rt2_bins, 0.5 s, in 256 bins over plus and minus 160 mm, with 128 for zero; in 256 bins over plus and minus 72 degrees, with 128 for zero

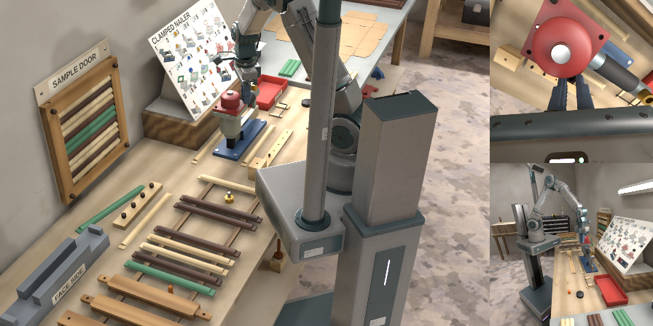R 494 140 191, 0 0 -100, 100 -6 0, 12. Base. Camera -1114 654 1179, 77 -24 -59, -31 -95 -1

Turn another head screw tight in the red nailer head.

0 130 129 128 128 128 193 255 128 128 128
